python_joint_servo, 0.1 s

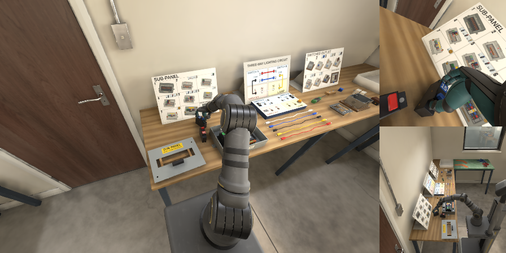R joints 28 44 5 80 41 38 -79, 590 -139 63, 0 0 -100, 91 42 0, 43, tips 13 11 104, 18 66 105, 4 67 105. Torso joints 560. Base. Camera 15 132 681, 64 -22 -74, -32 -95 0
arm.servo_j([0.482, 0.763, 0.092, 1.403, 0.715, 0.662, -1.372])
arm.gripper.move(0.043)
arm.move_thumb(0.013, 0.011, 0.104)
arm.move_index(0.018, 0.066, 0.105)
arm.move_middle(0.004, 0.067, 0.105)
torso.move(0.560)
base.move(0.000, 0.000, 0.000)

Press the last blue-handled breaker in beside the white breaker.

arm.servo_j([0.454, 0.672, 0.053, 1.370, 0.664, 0.764, -1.270])
arm.gripper.move(0.028)
arm.move_thumb(0.014, 0.030, 0.101)
arm.move_index(0.017, 0.053, 0.103)
arm.move_middle(0.004, 0.061, 0.104)
